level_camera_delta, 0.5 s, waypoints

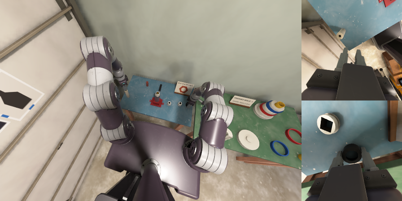R 376 895 428, 0 100 0, 42 0 91, 52. L -214 680 478, 1 100 -1, 49 -1 -87, 24. Base. Head 16 62. Camera 1594, 0 88 47, 100 0 0

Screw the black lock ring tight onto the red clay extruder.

R495480500500500501485 L500501499 B500500500 E499499
